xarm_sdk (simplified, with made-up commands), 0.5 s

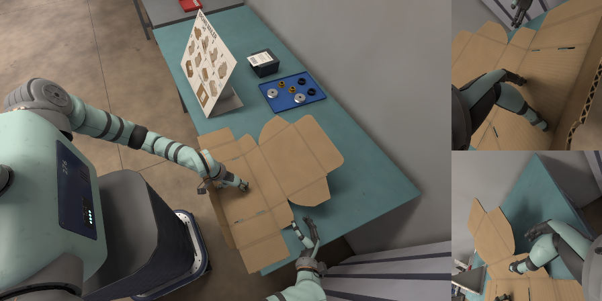R 588 -215 857, 6 100 5, 82 -2 -57, 60, tips 13 3 104, 18 76 105, 3 76 105. L 437 0 795, -3 2 -100, -88 47 4, 81, tips 12 11 103, 18 -89 104, 3 -93 104. Base. Camera 323 -265 1589, 17 47 -87, 92 -39 -3
right.set_servo_cartesian([588.1, -215.3, 857.0, -85.2, -55.3, -7.2])
right.set_gripper_position(637)
right.move_thumb(12.6, 2.8, 104.5)
right.move_index(18.0, 76.1, 105.1)
right.move_middle(3.3, 75.5, 105.1)
left.set_servo_cartesian([437.0, 0.2, 795.3, 177.9, 0.5, -118.1])
left.set_gripper_position(850)
left.move_thumb(12.4, 10.6, 102.8)
left.move_index(17.9, -89.1, 104.2)
left.move_middle(3.4, -93.4, 104.2)
base.move(0.0, 0.0, 0.0)

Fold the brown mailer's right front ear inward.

right.set_servo_cartesian([563.4, -233.4, 865.1, -85.3, -55.5, -7.0])
right.set_gripper_position(732)
right.move_thumb(12.6, -2.2, 104.5)
right.move_index(18.0, 80.3, 105.2)
right.move_middle(3.3, 80.5, 105.1)
left.set_servo_cartesian([435.1, -0.1, 787.9, 176.0, 0.0, -118.8])
left.set_gripper_position(782)
left.move_thumb(12.5, 10.4, 102.9)
left.move_index(17.8, -89.5, 104.4)
left.move_middle(7.7, -83.7, 107.1)
